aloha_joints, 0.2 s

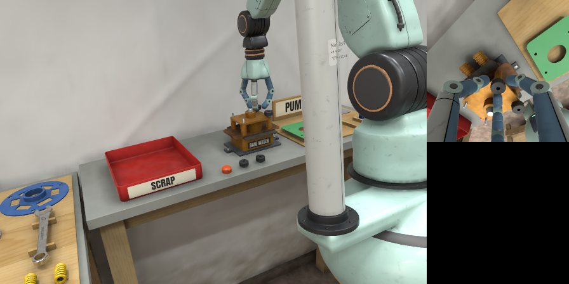R joints 0 20 107 0 46 157, 453 0 110, 0 0 -100, -92 -38 0, 33, tips 0 -25 146, 21 12 147, -21 12 146. Torso joints 280. Base. Camera -411 515 408, 86 -35 -38, -41 -91 -9
[0.003, 0.341, 1.869, 0.005, 0.802, 2.741, 0.23, 0.000, -0.025, 0.146, 0.021, 0.012, 0.147, -0.021, 0.012, 0.146, 0.280, 0.000, 0.000, 0.000]

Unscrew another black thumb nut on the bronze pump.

[0.003, 0.342, 1.868, 0.006, 0.804, 2.743, 0.23, 0.000, -0.025, 0.146, 0.021, 0.013, 0.146, -0.021, 0.011, 0.146, 0.280, 0.000, 0.000, 0.000]
